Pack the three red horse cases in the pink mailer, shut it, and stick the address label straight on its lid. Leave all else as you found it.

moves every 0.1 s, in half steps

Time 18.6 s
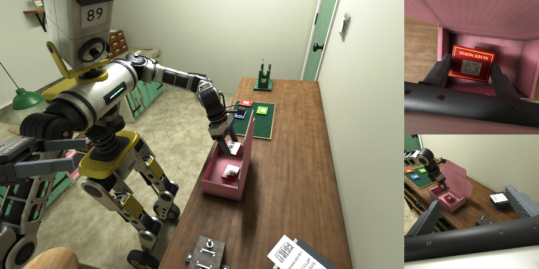C539 R436563320592524531538465414110e373621301 L516635389533593484456500410067e489605469

L484508429498504499500e503498440
L492508455e503494461
L496504480
hold
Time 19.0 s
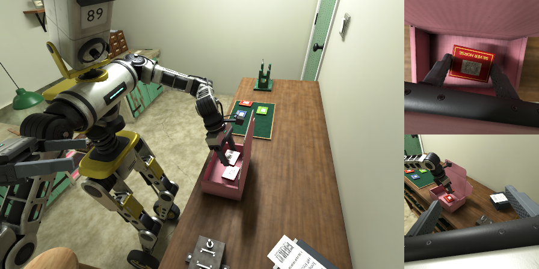C539 R436563321592524531538465414110e373621301 L515637381533593483455500411067e489604459

L500500500
hold
L500502500
L500512500
L500528500
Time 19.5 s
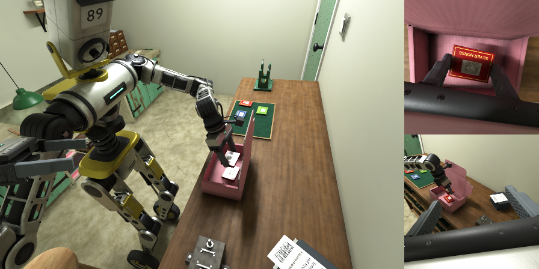C539 R436563321592524531538465414110e373621301 L514639381533593483455500411067e489605460

L500546500
L499560502
L499560502
L500550500
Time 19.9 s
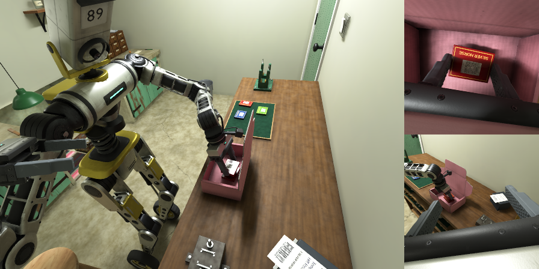C539 R436563321592524531538465414110e373621301 L514650381533593483455500411067e487610461

L500532500
L500518500500502500518
hold
hold
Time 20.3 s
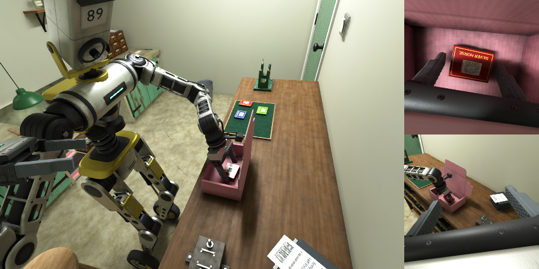C539 R436563321592524531538465414110e373621301 L514655381532593483454500411085e486612461

hold
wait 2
L497484501
L494466504
L494444513
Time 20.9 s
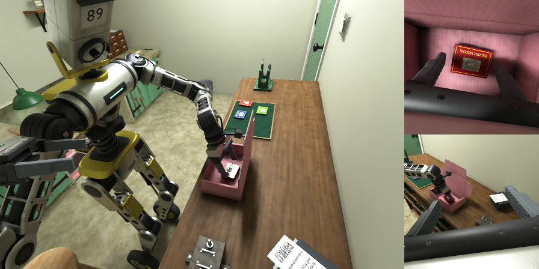C539 R436563320592524531538465414110e373621301 L514649382532593483454500411085e486611461

L494430523
L501432547e515468537
L511444573
L519462595
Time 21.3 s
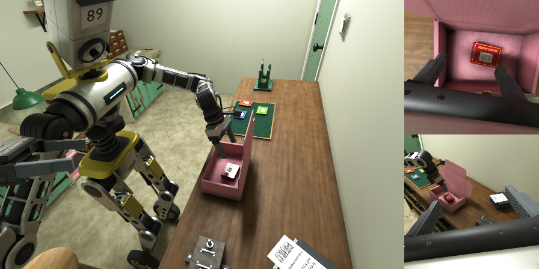C539 R436563320592524531538465414110e373621301 L515635394533593483454500411085e489605470

L524476605
L525486609502498501500
L524492611502498501496
L526496612
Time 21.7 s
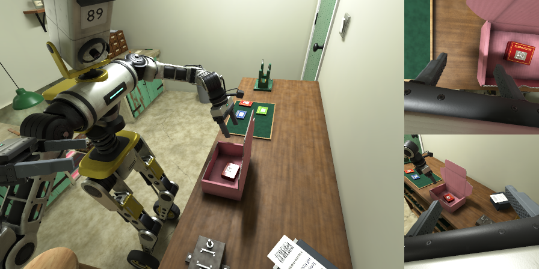C539 R436563320592524531538465414110e373621301 L521632419533593483455500411081e484602492

L528496613
L526498612
L526500612500498500494
L528502613
